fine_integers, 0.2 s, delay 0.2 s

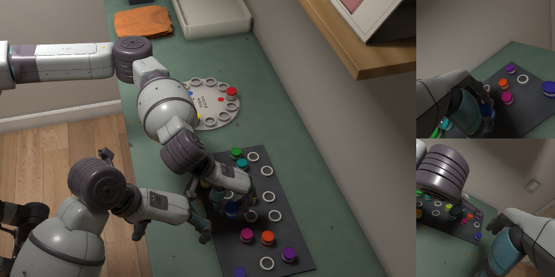R 681 -307 227, 0 0 -100, 100 0 0, 119, tips 21 -14 152, 30 130 154, 6 130 155. L 835 -155 87, 1 0 -100, -100 -9 -1, 27, tips 22 -35 153, 34 -82 154, 8 -83 154. Base. Camera 732 -805 1088, 4 67 -74, 100 -6 0
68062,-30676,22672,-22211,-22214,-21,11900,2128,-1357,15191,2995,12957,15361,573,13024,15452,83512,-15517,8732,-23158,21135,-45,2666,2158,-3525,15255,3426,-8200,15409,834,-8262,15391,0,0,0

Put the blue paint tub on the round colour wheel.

68048,-30613,22672,-22218,-22219,-8,11900,2124,-1353,15192,2996,12954,15362,572,13023,15453,81613,-6762,10712,-23153,21177,-40,1196,2243,-5059,14863,3254,-7355,15226,840,-7364,15094,-16,16,-2
